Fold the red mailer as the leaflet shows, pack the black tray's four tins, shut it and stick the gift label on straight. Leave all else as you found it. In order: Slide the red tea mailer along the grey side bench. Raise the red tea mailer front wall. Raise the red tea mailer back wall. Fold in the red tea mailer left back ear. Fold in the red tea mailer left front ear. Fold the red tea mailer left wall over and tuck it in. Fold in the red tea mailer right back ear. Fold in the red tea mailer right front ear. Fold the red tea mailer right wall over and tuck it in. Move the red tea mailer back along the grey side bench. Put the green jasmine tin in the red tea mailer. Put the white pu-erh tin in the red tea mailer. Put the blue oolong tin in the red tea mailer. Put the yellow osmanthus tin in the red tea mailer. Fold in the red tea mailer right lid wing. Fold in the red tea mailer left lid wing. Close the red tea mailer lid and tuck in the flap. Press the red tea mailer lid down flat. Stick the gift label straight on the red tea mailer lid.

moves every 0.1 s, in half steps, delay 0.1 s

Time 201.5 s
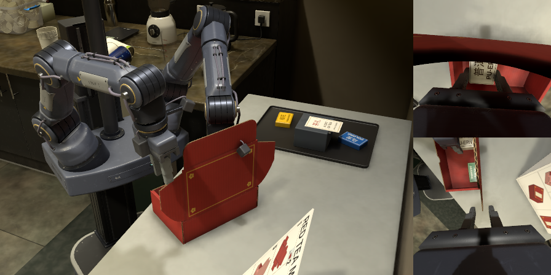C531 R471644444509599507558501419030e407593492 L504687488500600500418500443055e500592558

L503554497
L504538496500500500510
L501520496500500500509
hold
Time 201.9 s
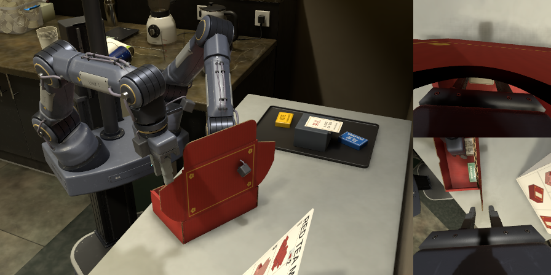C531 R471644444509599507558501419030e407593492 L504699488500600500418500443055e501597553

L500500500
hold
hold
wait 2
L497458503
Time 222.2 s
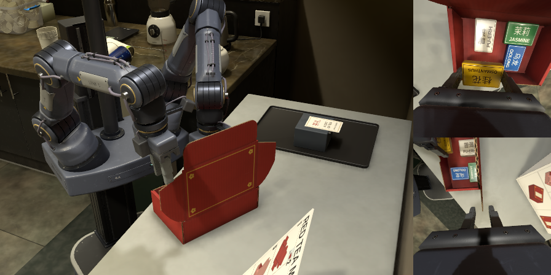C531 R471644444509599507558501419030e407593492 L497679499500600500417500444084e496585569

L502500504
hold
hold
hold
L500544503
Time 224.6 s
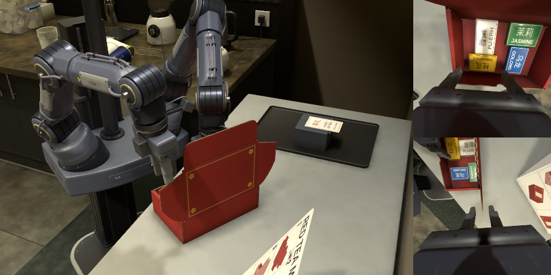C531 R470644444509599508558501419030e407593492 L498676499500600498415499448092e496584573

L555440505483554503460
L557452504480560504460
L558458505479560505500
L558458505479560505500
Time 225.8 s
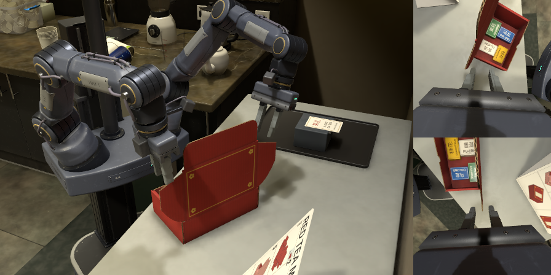C531 R471644444509599507558501419030e407593492 L534649497470592473423493564030e514593582

L533498476487536502500
hold
hold
L499500501
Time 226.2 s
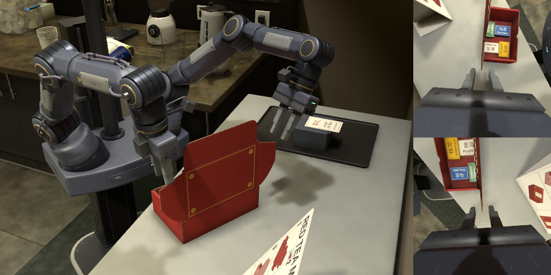C531 R471644444509599507558501419030e407593492 L541647492461588474444499583030e521603572

hold
R499506501 L497504500
R499526504499504499500 L487522496499502499500
R499546507499506499500 L478540491
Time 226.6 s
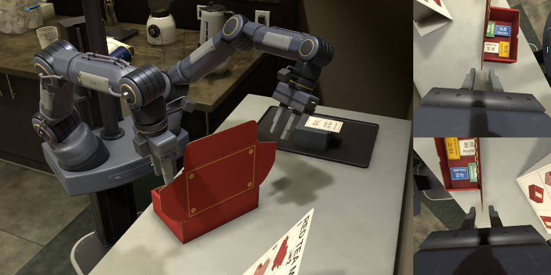C531 R471644444509599507558501419030e407593492 L541648492461588474444500583030e521603572

R502552507 L476546488
R503546506 L478542488
R502530504 L487526493
hold
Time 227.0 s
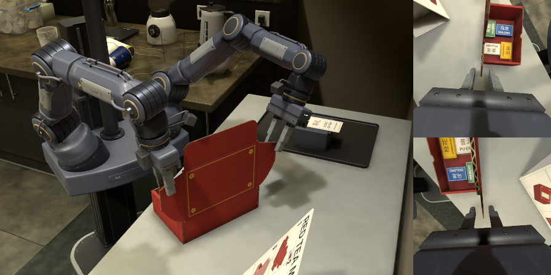C531 R471654445510599507556500417030e406593492 L537656489461588474444500583030e521603573

hold
R497500500500500500470 L499500501500500500469
hold
R499500501
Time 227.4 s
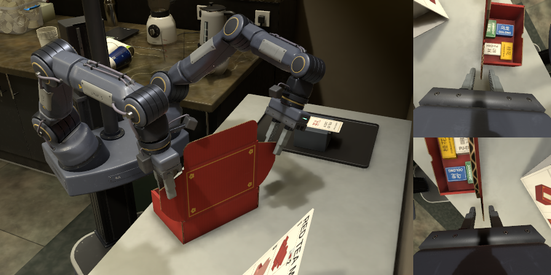C531 R471655445510599507556500417030e406593492 L537657489461588474444500583030e522603573

hold
hold
hold
hold
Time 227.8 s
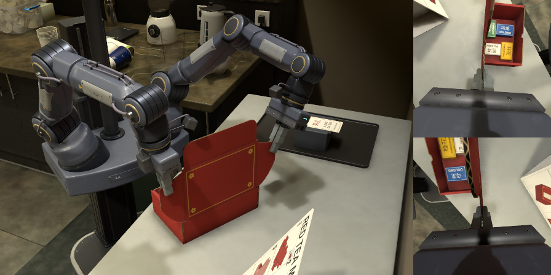C531 R471655445510599507556500417002e406593492 L537657489461588474444500583002e522603573

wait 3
L496502502
hold
hold
R495502509497518497500 L490502507496484499500e495484531
R489502517494534495500 L485502516494468497500
R487502523493542493500e476466538 L480502522493460496500
R490502523496542493500 L479504519491458497500
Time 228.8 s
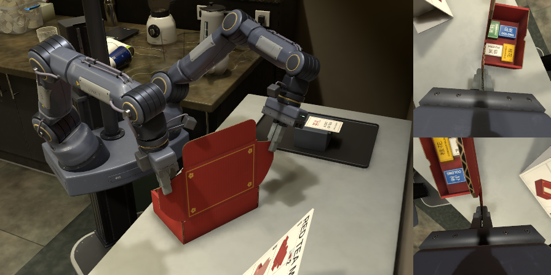C531 R470655446512599503546497411002e403590494 L536657491466588467435503576002e520599579

R491504522496542493500 L479504516491458497500
R494504521496540493500 L478504515493460499500
R494504521496540493500 L478504515493460499500
R495504523496542493500 L476506514490460499500
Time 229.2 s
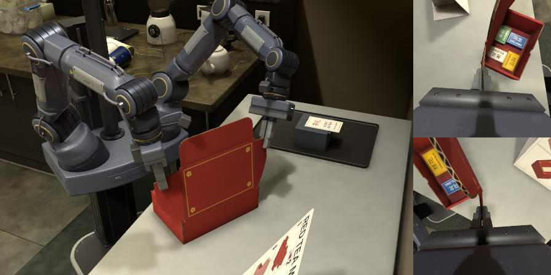C531 R468656451517598495518492402002e398584502 L532658494479586454416508553002e512590591

R495506523495542490500 L478506512490460499500
R497506524495542490500 L476506511492460500500
R498506523497540492500 L478506509490460502500
R499506521498540490500 L476506508490460502500
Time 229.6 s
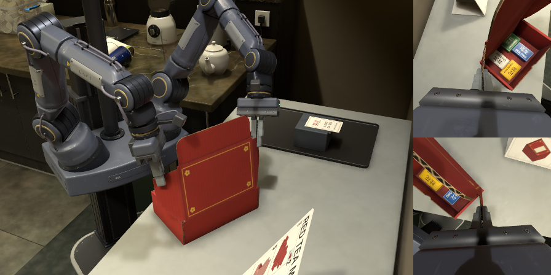C531 R467656455520597486487489402002e394580508 L528659497495583444404511525002e503584598

R501506523498540490500 L478508506490460502500
R501506523497540489500 L478508506490460502500
R502506521498540487500 L476508505489460503500
R504506520500540489500 L477508504489460503500
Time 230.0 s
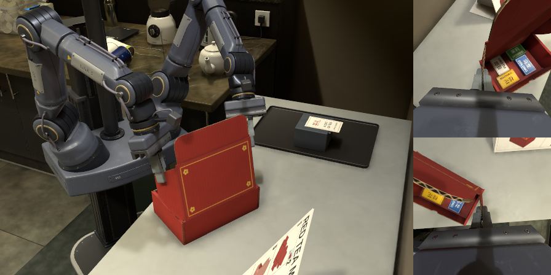C531 R467658459522595478458489410002e393578514 L523660499512578439401511494002e495580601

R503506517500538489500 L479508502489464503500
R503506517500536489500 L480508501489466503500
R505506515500534489500 L482508499490466505500
R505506515500536489500 L480508498489464506500
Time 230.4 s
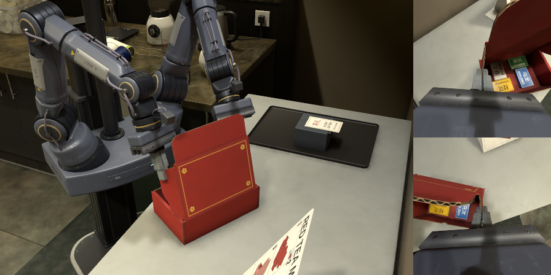C531 R468659464523593470432494427002e393576520 L519661499529573438407507464002e488577600

R508506515499536486500 L480508498486462506500
R508506515499536486500e514496532 L481508496486462506500
R503510514495530485500e510494536 L486512501485468502500
R496516516485514484500 L489518509481484494500
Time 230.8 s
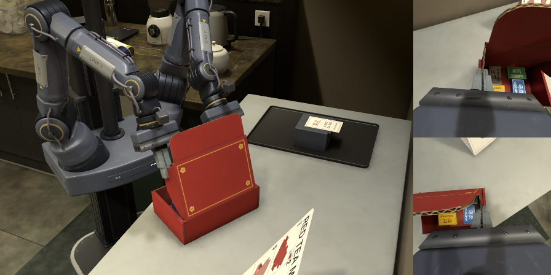C531 R470660466524590464415502448002e396575526 L515662498543568441420499440002e486576595

R489520517478504485500 L491522516478496488500
R485526519472502483500 L491528519475498482500e500502470
R485530519471500481500 L489530517471498481500e505506450
R486522515480500487500 L488522510478500488500
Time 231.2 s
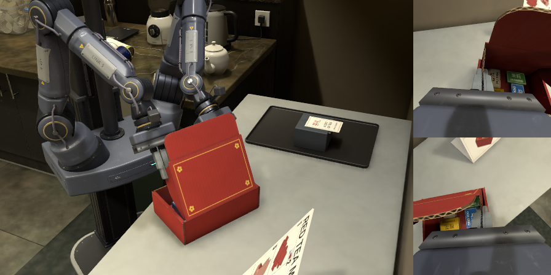C531 R469663469532581451413504450002e395574534 L513666501550555434422497438002e486576592

R493510507
hold
hold
hold
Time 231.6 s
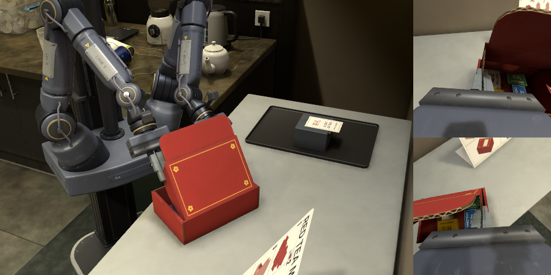C531 R467666471537575444414505450002e398575543 L512669502553546429422495438002e487577587

R500502500500500500520
R500498500
R489480515
R477456531499496501540
R460440540497478509540 L499502501499500499500
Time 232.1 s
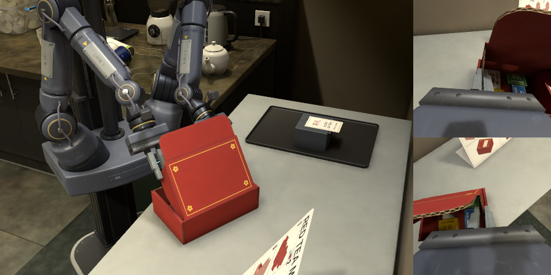C531 R466663473536575444414505450019e396574543 L512669502553546429421495438002e487577587

R452436537498460517540
R464438530498450523540
R491440524497444527535 L500502500
R530442517495442528500
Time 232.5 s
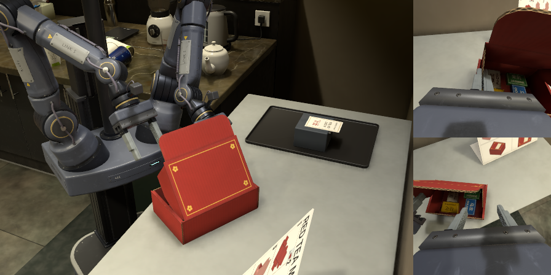C531 R458649480542579455432494427076e368573533 L512669502553546429421495438002e487577587

R561446511497444527500
R580448508497442527500
R581448507498440526500
R582448508498440526500
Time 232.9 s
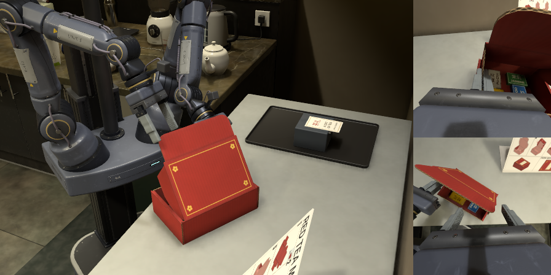C531 R471638483541586470470482406090e374573530 L512669502553546429421495438002e487577587

R580450508497442524500
R577458506497444524500
R575472499495442526500
R567508486495442526500
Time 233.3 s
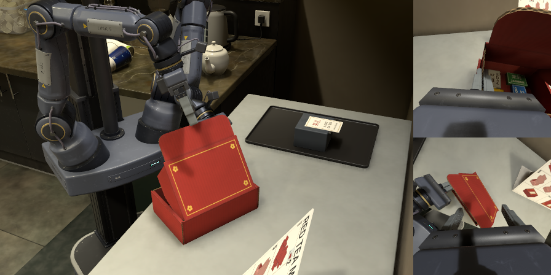C531 R488628484533593485515479403090e395575527 L512669502553546429421495438002e487577587

R559542478497446524500
R535558489498458517500
R509556511499472510500
R487548529499486504500e491490516
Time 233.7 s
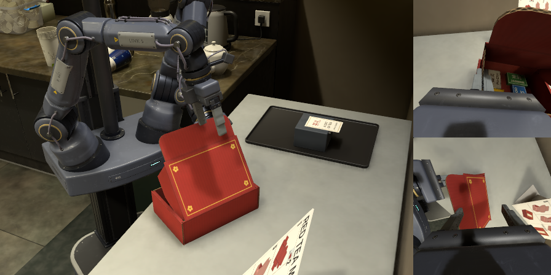C531 R498637482521597494552483416090e415583519 L512669502553546429421495438002e487577587

R477546533
R478554529
R484562520
R493566507
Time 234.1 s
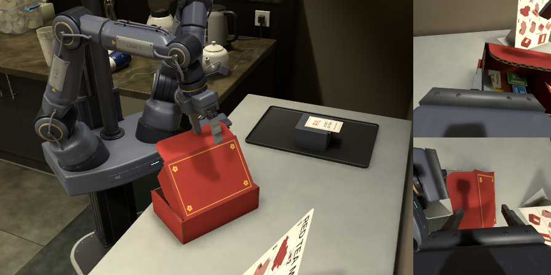C531 R495647487521598494554483417089e411581523 L512669502553545428421495439002e487577586

R500560497
R501540496
R500518497
hold
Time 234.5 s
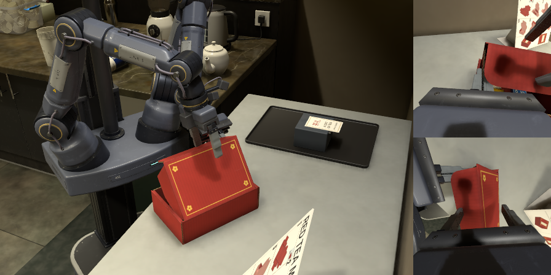C531 R495654487521598494554484417090e413582522 L512669502553545428421495439002e487577586

hold
R494492503
R493476507 L499500501500498500520
R493464507 L499500501
R497464503 L496498502
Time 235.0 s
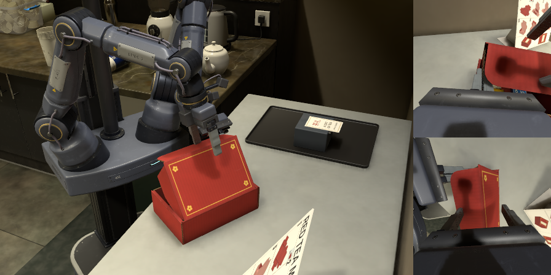C531 R494651488521598494554484417090e411581522 L512669502553546429422495438002e487577586

R497476500 L485488519
L475480539501498501540
R499498501 L485486551514498508540
L505496554526500519540
